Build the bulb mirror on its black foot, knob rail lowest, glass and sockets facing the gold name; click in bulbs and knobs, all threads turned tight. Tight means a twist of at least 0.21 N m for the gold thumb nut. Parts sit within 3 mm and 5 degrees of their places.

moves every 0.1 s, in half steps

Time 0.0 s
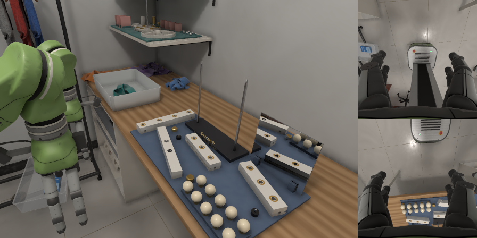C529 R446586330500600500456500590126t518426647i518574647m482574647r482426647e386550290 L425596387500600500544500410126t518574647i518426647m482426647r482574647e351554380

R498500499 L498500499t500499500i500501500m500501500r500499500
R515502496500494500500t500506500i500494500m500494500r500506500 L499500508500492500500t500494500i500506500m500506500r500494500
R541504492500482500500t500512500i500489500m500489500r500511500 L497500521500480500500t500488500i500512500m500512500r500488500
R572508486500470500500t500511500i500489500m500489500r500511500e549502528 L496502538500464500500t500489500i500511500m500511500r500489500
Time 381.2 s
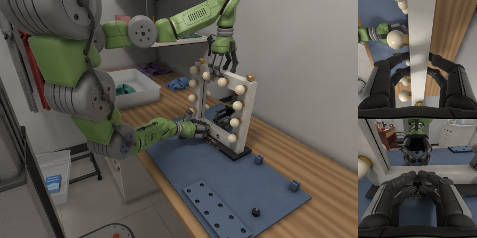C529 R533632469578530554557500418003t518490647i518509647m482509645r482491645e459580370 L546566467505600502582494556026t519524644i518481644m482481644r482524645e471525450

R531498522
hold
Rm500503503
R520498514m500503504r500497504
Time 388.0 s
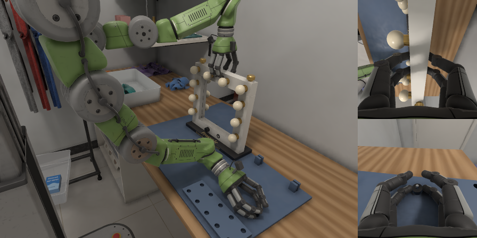C529 R564638363562534429425500434017t518483646i518516647m482518647r482481647e473578367 L546566467505600502582495556026t519523644i518481644m482481644r482524645e471525450

R499462502
R492452514502494505500r500505498
R478460536504486518500
R462476559506476531500m500496498e454512472
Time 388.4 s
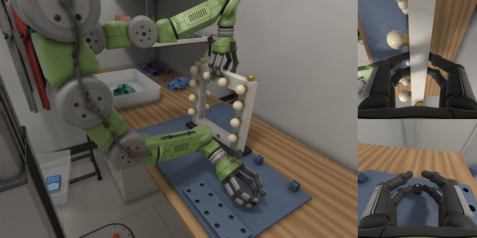C529 R561629369564541435430495429017t518483646i518516647m482518647r482482647e466580363 L546566467505600502582495556026t519524644i518481644m482481644r482524645e471525450

R451492576510466540500r500505499e456510473
R445502586511460545500m500495498e464504478
R445504590510460547500e477498487
R445504590509460549500e489496496
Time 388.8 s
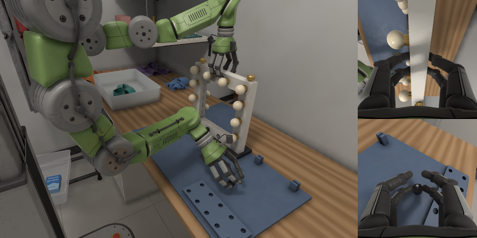C529 R548630388561566457457482411017t518483647i518516647m482518647r482482647e459581359 L546566467505600502582494556026t519524644i518481644m482481644r482524645e471525450

R445506590511458550500r500506498e498496503
R446506591514460549500
R446506591512460548500
R448506592511458550500
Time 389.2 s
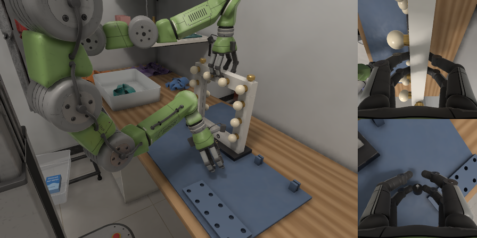C529 R536631408544588479493480402017t518483647i518516647m482518647r482482647e459579361 L546566467505600502582494556026t519524644i518481644m482481644r482524645e471525450

R446508591513460551500m500494498
R445508593513460551500m500494499r500506498
R448506592511460550500
R454514582509464544500
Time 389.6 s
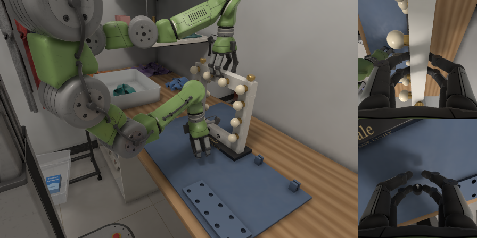C529 R524633427514599495527492404017t518483647i518516647m482518647r482482647e466576369 L546566467505600502582494556026t519524644i518481644m482481644r482524645e471525450

R465528563508472534500r500507498
R478536538506484522500m500493498
R491536516506494510500
R498528503503498504500
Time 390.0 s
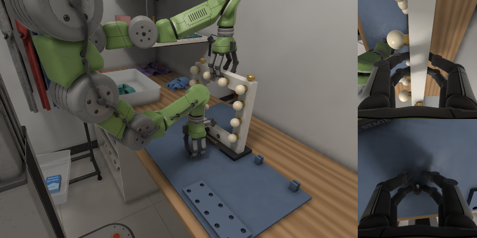C529 R519640434501600500538500408017t518483647i518516647m482518647r482483647e471575375 L546566467505600502582494556026t519524644i518481644m482481644r482524645e471525450

R502514501
Rm500493497
hold
R500502500m500493497
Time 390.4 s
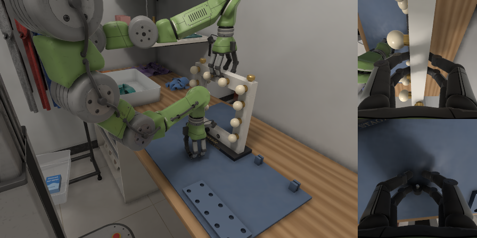C529 R519641435500600500538500408017t518483647i518516647m482518647r482482647e471575375 L546566467505600502582494556026t519524644i518481644m482481644r482524645e471525450

hold
Rm500493498
Rt500497500i500503500m500495498r500504498
Rt500492500i500509500m500502499r500498499
